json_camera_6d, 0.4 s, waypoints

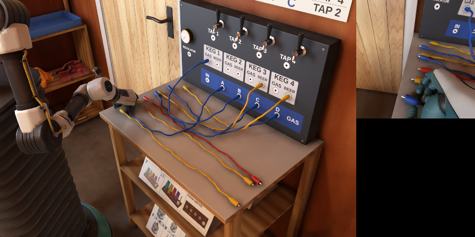R -224 -56 1384, -17 49 86, 89 -30 34, 14, tips 17 26 106, 17 67 107, 6 43 74, -10 40 66, -22 40 59. Base. Camera 754, -4 -81 -58
{"arm": {"position": [-0.224, -0.056, 1.384], "rotation": [-0.423, -0.819, 0.388, 0.891, -0.297, 0.344], "gripper": 0.014, "thumb": [0.017, 0.026, 0.106], "index": [0.017, 0.067, 0.107], "middle": [0.006, 0.043, 0.074], "ring": [-0.010, 0.040, 0.066], "little": [-0.022, 0.040, 0.059]}, "base": [0.000, 0.000, 0.000]}

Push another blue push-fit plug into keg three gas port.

{"arm": {"position": [-0.225, -0.048, 1.390], "rotation": [-0.422, -0.822, 0.383, 0.891, -0.296, 0.345], "gripper": 0.014, "thumb": [0.017, 0.026, 0.106], "index": [0.017, 0.068, 0.107], "middle": [0.006, 0.043, 0.075], "ring": [-0.010, 0.040, 0.066], "little": [-0.021, 0.040, 0.059]}, "base": [0.000, 0.000, 0.000]}
